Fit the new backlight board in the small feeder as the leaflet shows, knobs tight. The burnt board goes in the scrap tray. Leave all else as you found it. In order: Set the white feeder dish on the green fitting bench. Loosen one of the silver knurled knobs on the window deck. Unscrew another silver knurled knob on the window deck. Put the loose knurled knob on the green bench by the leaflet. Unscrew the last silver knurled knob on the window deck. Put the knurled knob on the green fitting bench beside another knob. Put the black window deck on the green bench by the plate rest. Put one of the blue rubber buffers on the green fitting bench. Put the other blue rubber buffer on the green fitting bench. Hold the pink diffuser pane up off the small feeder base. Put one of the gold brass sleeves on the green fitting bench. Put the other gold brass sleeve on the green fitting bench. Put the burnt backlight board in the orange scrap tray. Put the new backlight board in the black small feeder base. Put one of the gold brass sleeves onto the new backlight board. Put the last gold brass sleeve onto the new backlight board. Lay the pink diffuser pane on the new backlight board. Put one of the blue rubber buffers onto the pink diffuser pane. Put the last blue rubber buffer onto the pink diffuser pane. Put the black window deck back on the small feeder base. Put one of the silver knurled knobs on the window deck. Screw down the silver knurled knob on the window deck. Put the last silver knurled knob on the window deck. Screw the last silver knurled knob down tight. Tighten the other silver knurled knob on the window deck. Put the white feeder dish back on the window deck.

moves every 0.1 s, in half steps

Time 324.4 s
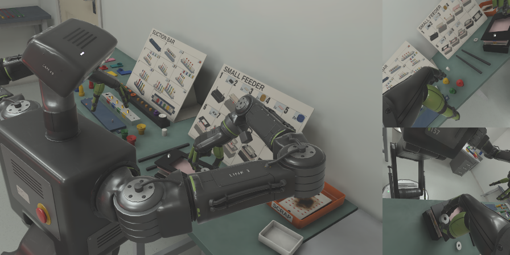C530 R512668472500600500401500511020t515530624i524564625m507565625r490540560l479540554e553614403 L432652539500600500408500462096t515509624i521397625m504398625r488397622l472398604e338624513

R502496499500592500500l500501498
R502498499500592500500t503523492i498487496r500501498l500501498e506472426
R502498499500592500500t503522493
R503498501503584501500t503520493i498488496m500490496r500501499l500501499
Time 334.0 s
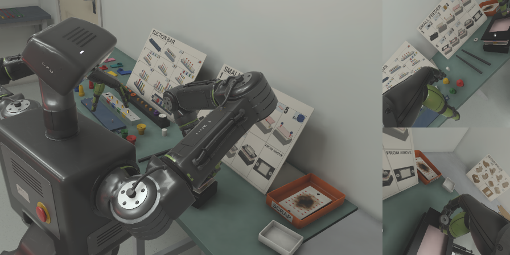C530 R512667472501600500575499434021t514528624i524563625m506564626r490543556l478542551e529589431 L432652539500600500408500462096t515509624i521397625m504398625r488397622l472398604e338623513

R500500496t502507499i500498500m500497499l500500501
Rt502508498i500498499r500500501
R501500497500496500500t501506499m500498499
R501500497500484500500t500502500i499499500m500499500r500500499
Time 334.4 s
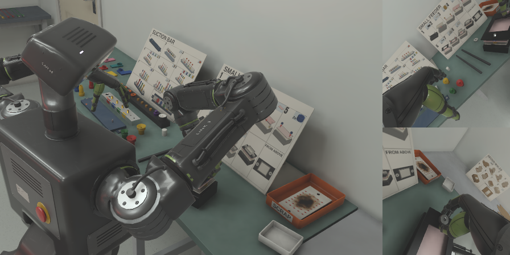C530 R512667472500600500576499435021t514527625i524563625m506564626r490543557l478542552e529589431 L432652539500600500408500462096t515509624i521397625m504398625r488397622l472398604e338623513

R501500497500466500500t499499500i499501500m500501500r500500499l500500499
R501500497502432499500t499497500i500503500m500504500
R501500497502402499500t499495500i500505500m500507500e518480461
R501498497500390500500t500495499i500506500m500507499r500498503l500500503
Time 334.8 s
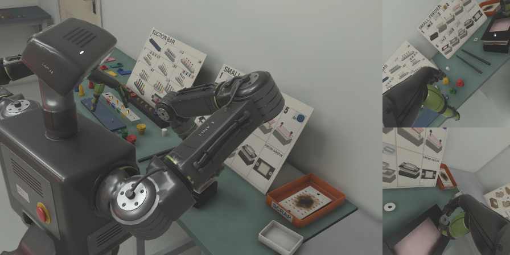C530 R512667472501600500597500475028t514524625i524566625m506568626r490543556l477542551e531587427 L432653539500600500408500461096t515509624i521397625m504398625r488397622l472398604e338623513

R501498497500388500500m500504499r500498506l501499504e539490434
R501498497500386500500m500501500r500499505l501498506
R501498497500388500500t501501500r500500503l501499503e552506405
R501498497501388502500m500499500r500500502
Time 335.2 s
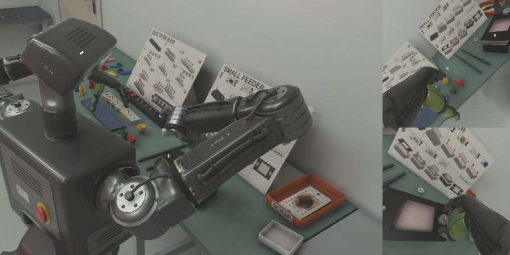C530 R512668472500600499583500555036t514521624i523571625m506572626r490541561l478540556e541586410 L432652539500600500408500462096t515509624i521397625m504398625r488397622l472398604e338623513

R501496497503390501500r500500502l500500502e547528389
R501496497503400501500t500501500r500500502
R502498499503408501500r500500502e517514421
R502498499501418502500r500500502l501500501
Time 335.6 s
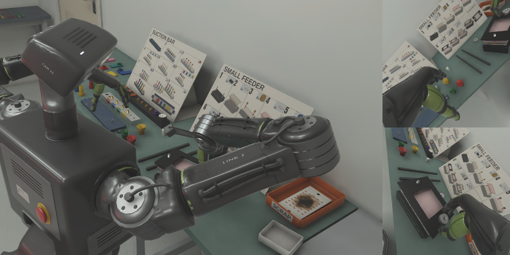C530 R511668472500600500522500598034t515522624i523571625m506571625r490541564l478540558e548591390 L432652539500600500408500462096t515509624i521397625m504398625r488397622l472398604e338623513

R502496499501430502500
R503498501501438502500r500500502
R503498501503440501500l500499501e514532484
R503498501502438499500
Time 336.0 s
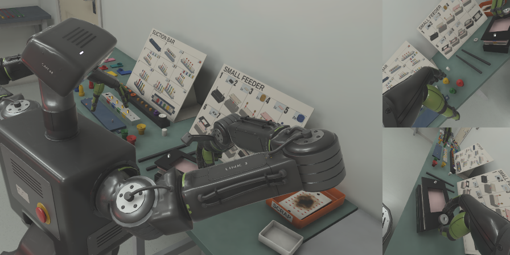C530 R511667472500600500468500595034t515522624i523571625m506571625r490541566l479539559e550594384 L432652539500600500408500461096t515509624i521397625m504398625r488397622l472398604e338623513

R503498498500436500500
R501498497500436500500
R501498497500432500500
R502498499500420500500
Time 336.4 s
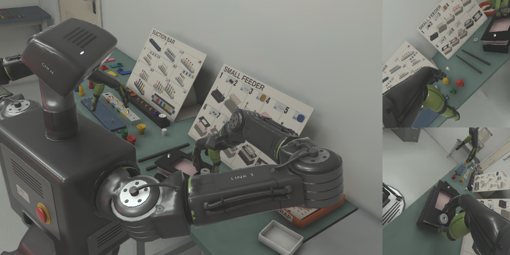C530 R512667472500600499427500568034t515522624i523571625m506571625r490541566l479539560e553605386 L432652539500600500408500462096t515509624i521397625m504398625r488397622l472398604e338623513

R500498500500406500500e505542561
R499500498500396500500
R499500498502390499500e486518591
R499500498502386499500
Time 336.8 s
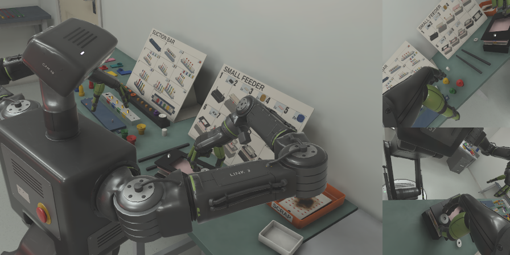C530 R512667472500600500400500498034t515522624i523571625m506571625r490541566l479539560e553612401 L432653539500600500408500462096t515509624i521397625m504398625r488397622l472398604e338623513

R499498498500386500500e469508599
R501500497499386498500
R502500499501392497500e460496584
R502500499501428497500
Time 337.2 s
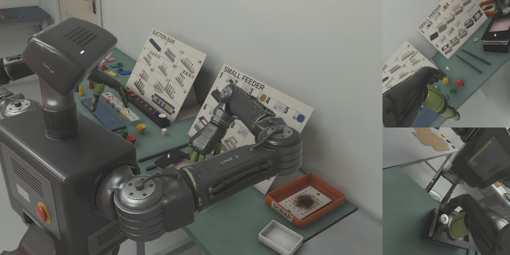C530 R512667472499600500432499427034t515522624i523571625m506571625r490541566l479539560e546614421 L432653539500600500408500461096t515509624i521397625m504398625r488397622l472398604e338623513

hold
hold
hold
hold
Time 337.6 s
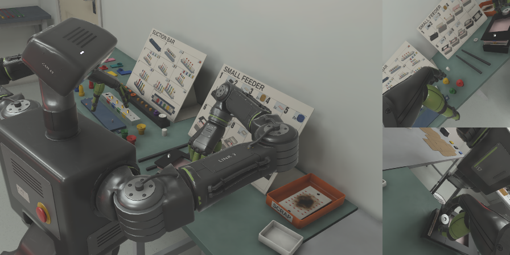C530 R512667472500600500435500424034t515522624i523571625m506571625r490541566l479539560e544614423 L432652539500600500408500462096t515509624i521397625m504398625r488397622l472398604e338623513

R499498498500500500500
Rt500504500i500496500m500495500
R499498498500502500500
R501498497500504500500t500504500i500496500m500495500
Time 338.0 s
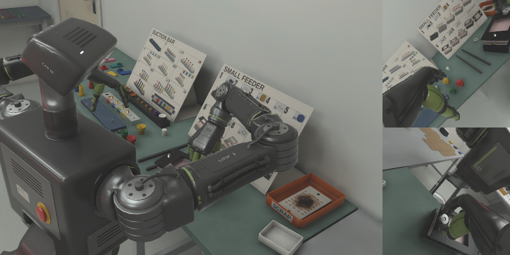C530 R512667472500600500435499424028t515525624i523568625m506567625r490541566l479539560e544613423 L432652539500600500408500462096t515509624i521397625m504398625r488397622l472398604e338623513

R501498497500508500500t500503500i500496500m500496500
R501498497500520500500t500503500m501500500
R501500497500540500500t500503500i501500500
R501500497500560500500t501509498i500496499m500494498r500500499l500500499e522500456
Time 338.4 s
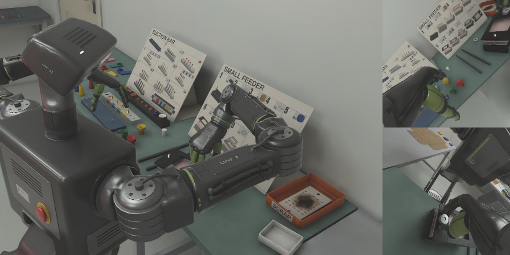C530 R512667472500600499420499440024t515528624i524566625m507567626r490541566l479539560e546614420 L432652539500600500408500462096t515509624i521397625m504398625r488397622l472398604e338623513

R501498497500578500500t502519494i498490497m499488495r500500497l501500497
R501496497500588500500t504525491i498486496m499485494e529494428
R501496497501592502500t504527489i498485495m499484493r500500497l501501497
R501496497503592501500t504528489i498485495r500500497l501500497e521486416
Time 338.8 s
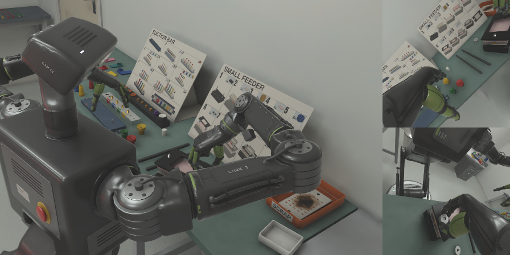C530 R512668472500600499400500492020t515530624i524564625m506564625r490541563l479539556e552613406 L432652539500600500408500462096t515509624i521397625m504398625r488397622l472398604e338623513

R501496497502592499500t503527490r500500497l500500498
R501496497500592500500t503524490i497487495m500486494r500500497l500500498
R502496499501594502500t502521492i497488496m500488495r500500497l500500498e503468428
R502496499503588501500t502519494i498490497m500490496l500501498
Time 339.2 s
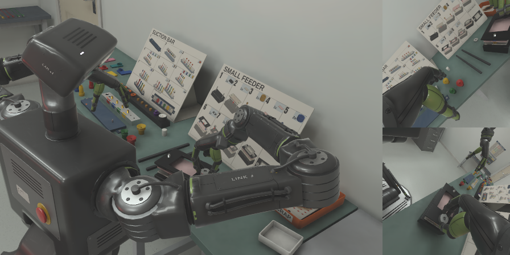C530 R512668472500600499418500557020t516530624i524565625m507564625r490540560l479539554e554608390 L432652539500600500408500462096t515509624i521397625m504398625r488397622l472398604e338623513

R502498499502580499500t501518494r500501497l500501498e488444458
R502498499500574500500t501517495i498490497m499491497
R502498499500568500500t501516495l500501499e476430491
R502498499500562500500i498491497r499501499e478444499
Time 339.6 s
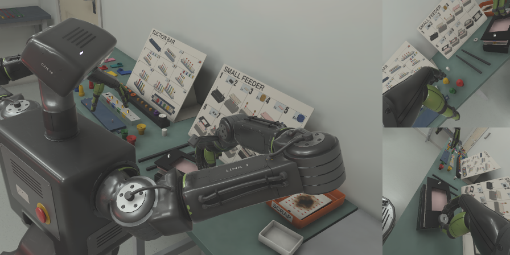C530 R512667472500600500460500592020t516529624i524565625m506564625r491541557l479541551e550596384 L431652539500600500408500462096t515509624i521397625m504398625r488397622l472398604e338623513

R502498499500558500500t500517495l500501499e487470506
R502498499500560500500t500518494i499490497r499501499
R502498499500566500500t500520493i498489497m500491496r500501499
R502498499500570500500t501521493m500490496
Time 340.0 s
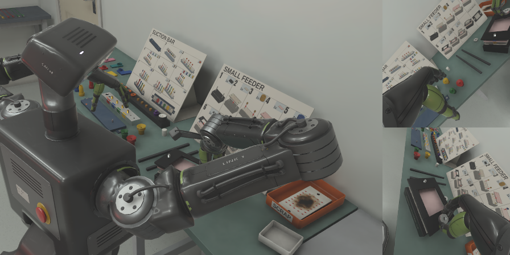C530 R511667472500600500511500599020t516529624i524564625m506564625r490542556l478542551e548591386 L432652539500600500408500462096t515509624i521397625m504398625r488397622l472398604e338623513

R503498501500580500500
R504498500500588500500
R503498498500592500500t500520493m500491496e468474585
R502500499500594500500
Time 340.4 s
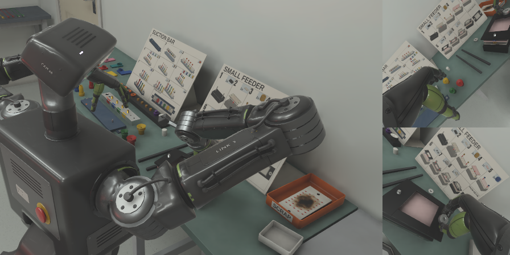C530 R511667472500600500568500573020t516529624i523564625m506563625r490543556l478542551e544587400 L431652539500600500408500461096t515509624i521397625m504398625r488397622l472398604e338623513

R503500498500594500500t500518494i499491497m500492497e453476592
R503498498500594500500m500493497
R503498498500594500500i499492497
R503500498498594501500e458502568
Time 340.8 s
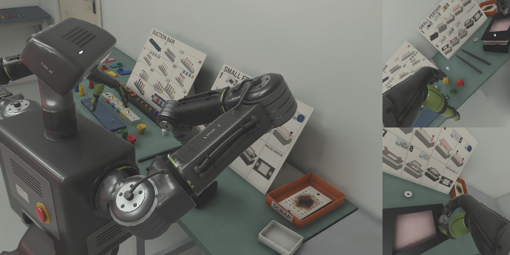C530 R512667472500600501599499513020t515528624i524563625m506563625r490543556l478542551e535584418 L431652539500600500408500461096t515509624i521397625m504398625r488397622l472398604e338623513

R503498498498594501500
R502498496498594501500t502522493m499492497
R502498496498594501500t503523492i499492497
R501498497498588501500m500491496
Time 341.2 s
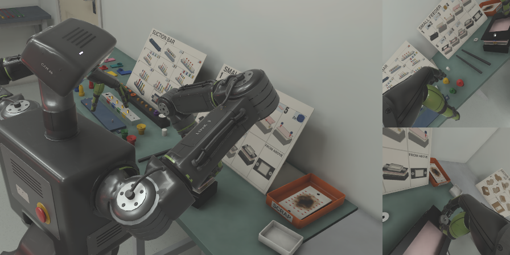C530 R512667472501600500589499455020t513528624i524563624m506563625r490543556l478542551e529587429 L432652539500600500408500461096t515509624i521397625m504398625r488397622l472398604e338623513

R501498497499558503500t504523492
R501498497499524503500m500490496
R501498494
Rt506523493
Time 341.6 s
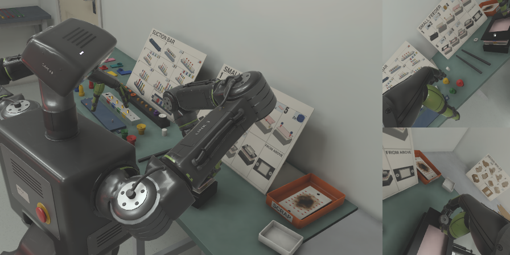C530 R512667472501600500575499434020t513529624i524563624m506564625r490543556l478542551e528589431 L432652539500600500408500462096t515509624i521397625m504398625r488397622l472398604e339623513

Rt505518494i498493498m499492496
R501498497501490502500t502507498i499497499m500497499e496490498
R501498497501472502500t499499500i500501500m500501500
R501498494500440500500t499497500i501503500m501503500
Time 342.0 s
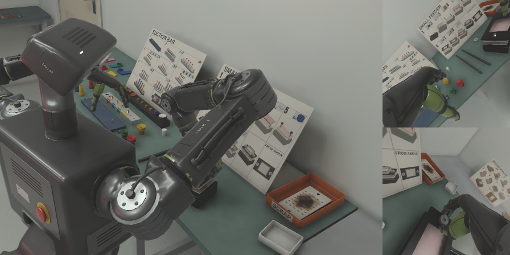C530 R512667472501600500584499445023t513526624i524564624m506565625r490543556l478542551e528587431 L432652539500600500408500462096t515509624i521397625m504398625r488397622l472398604e338623513

R501498497500410500500t499496500i501505500m500505500
R501498497500394500500i500503500e524482452
R500498496500392500500m500503500
R500498496500392500500t500499500i500501500m500502500r500499502l500499502
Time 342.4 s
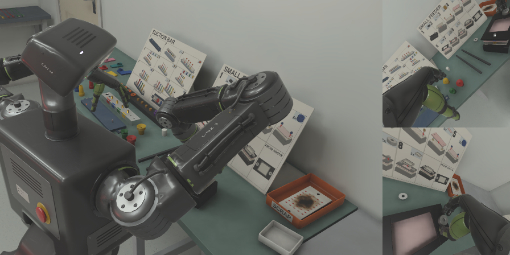C530 R512667472501600500600499510030t513523624i524567624m506569625r490543556l478542551e534584421 L432652539500600500408500462096t515509624i521397625m504398625r488397622l472398604e338623513

R499498498501390502500t501499500i500502500r500499504l500499503e550506413
R502498499501390502500t502500501i499503501l501498506
R501498497500396500500r500499506l500500504e547522398
R501500497502432499500l500500502
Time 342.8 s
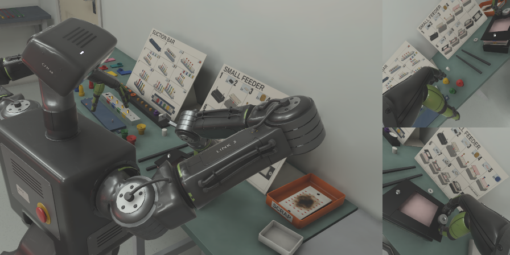C530 R512667472501600500557500582033t514523625i524570625m506571625r490541562l478540556e544587401 L432652539500600500408500462096t515509624i521397625m504398625r488397622l472398604e338623513

Rt501500500r500500503l500500502
Rr500500502
Rr500500502
Rl500500502
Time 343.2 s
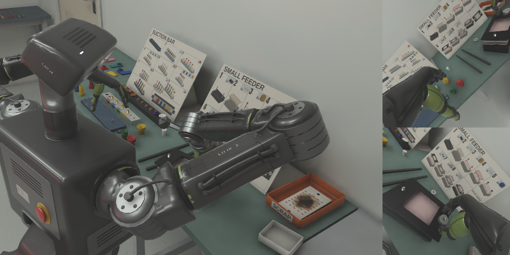C530 R512667472501600500553499585033t515523624i523570625m506571625r490541565l478540558e546588398 L431652539500600500408500461096t515509624i521397625m504398625r488397622l472398604e338623513

hold
Rr500500501l501500501
R502500496l501499501
hold
hold
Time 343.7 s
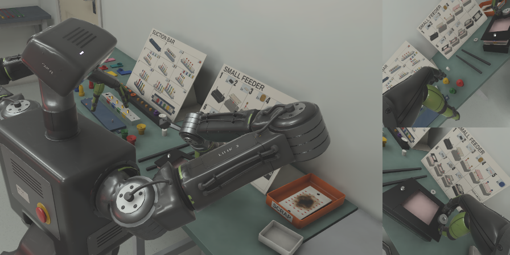C530 R512668472500600500553500585033t515523624i523570625m506571625r490541566l479539560e546588397 L432652539500600500408500462096t515509624i521397625m504398625r488397622l472398604e338623513

hold
Rt500505500i500495500m500495500
R501498497500504500500
R501498497500506500500t500505500i500495500m500495500
R502498499500512500500i500499500m500499500
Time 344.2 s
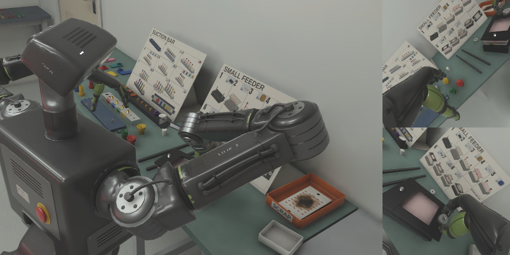C530 R512667472500600500556500583024t515527625i524566626m506565625r490541566l479539560e545588398 L432652539500600500408500462096t515509624i521397625m504398625r488397622l472398604e338623513

R502498499500530500500t501514496i499494498m500495498r500500498l500500498
R500500500500552500500t503525491i498488496m499490496r500500497
R500500500500570500500t504531488i498486495m499488495l501500497e466480570
R501498502500580500500i498486495r500500497l501501497
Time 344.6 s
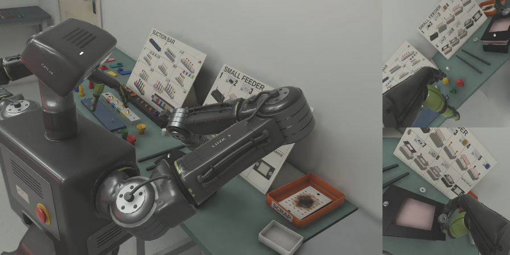C530 R512668472500600500584500554018t511530624i524564625m505562624r490541563l479539557e541586408 L431652539500600500408500462096t515509624i521397625m504398625r488397622l472398604e338623513

R503498501500584500500t507530489i498484495m500489496r500500497
R503498501500584500500t509528489i498486495m500490496r500500497l500500498e460494569
R503498501500586500500t511525491i498488497m500492497r500500497l500500498
R502498499500580500500t512520494i498491498m500494498l500500498
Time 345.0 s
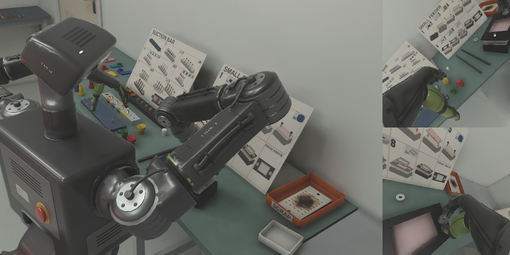C530 R512668472500600500600500502018t509530624i524563625m506562624r490540560l479539555e533585422 L431652539500600500408500462096t515509624i521397625m504398625r488397622l472398604e338623513

R502498499500550500500t512516495i498493498m500496498r500501497l500501498
R504498500500520500500t512512497i498495498m500498499l500501498
R504498500t511509498i499496498m500499499l500501498
Rt509508499i499497499m500499500r499501498
Rt511512497i499495499m500498499l500501499
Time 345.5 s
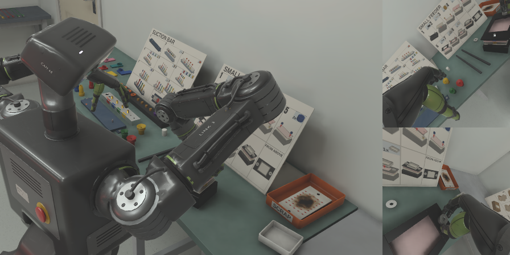C530 R512668472500600500598500480020t511529624i524564625m506563624r490541557l478541552e532586426 L432652539500600500408500462096t515509624i521397625m504398625r488397622l472398604e338623513

Rr499501499 Li501500500r500502500
Lt500502500i502499500m501499501r500519499l501508504
Rr500501500 Lt500503499i502497499m502497500r500549485l503536504
Lt500503499i502497499m502497500r502556460l507559484
